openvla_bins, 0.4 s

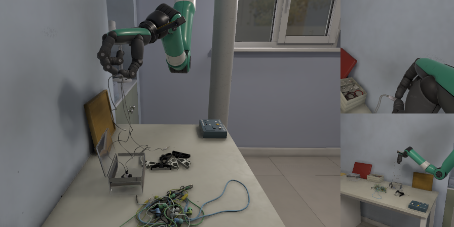R -142 -96 585, -18 97 -13, -80 -23 -55, 0, tips 24 44 133, 28 67 135, 9 56 78. Camera 405, 0 -95 -31

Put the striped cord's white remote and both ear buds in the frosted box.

128 162 138 159 82 140 0 128 128 128 128 128 128 128 128 128
